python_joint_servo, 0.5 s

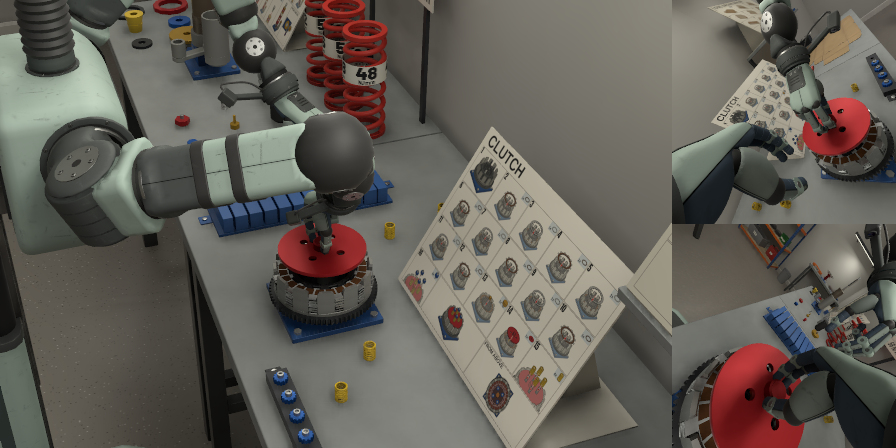R joints 114 34 49 117 20 -12 -98, 402 -47 128, 2 0 -100, -2 100 0, 20, tips 13 23 104, 20 55 105, 4 56 105, -8 36 47. L joints 143 -10 -12 129 -53 10 -46, 420 70 192, -2 -18 -98, -64 76 -12, 30, tips 12 -18 104, 20 -61 106, 6 -61 105, -8 -34 55. Torso joints 699. Base. Camera 7 -1276 1054, 27 78 -57, 94 -33 -1
right.servo_j([1.994, 0.587, 0.849, 2.038, 0.347, -0.213, -1.704])
right.gripper.move(0.020)
right.move_thumb(0.013, 0.023, 0.104)
right.move_index(0.020, 0.055, 0.105)
right.move_middle(0.004, 0.056, 0.105)
right.move_ring(-0.008, 0.036, 0.047)
left.servo_j([2.494, -0.171, -0.213, 2.244, -0.929, 0.170, -0.796])
left.gripper.move(0.030)
left.move_thumb(0.012, -0.018, 0.104)
left.move_index(0.020, -0.061, 0.106)
left.move_middle(0.006, -0.061, 0.105)
left.move_ring(-0.008, -0.034, 0.055)
torso.move(0.699)
base.move(0.000, 0.000, 0.000)

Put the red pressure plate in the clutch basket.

right.servo_j([1.978, 0.580, 0.842, 2.030, 0.338, -0.203, -1.714])
right.gripper.move(0.006)
right.move_thumb(0.013, 0.044, 0.096)
right.move_index(0.019, 0.046, 0.102)
right.move_middle(0.004, 0.045, 0.101)
left.servo_j([2.493, -0.170, -0.213, 2.244, -0.929, 0.170, -0.797])
left.move_index(0.020, -0.060, 0.106)
left.move_middle(0.005, -0.060, 0.105)
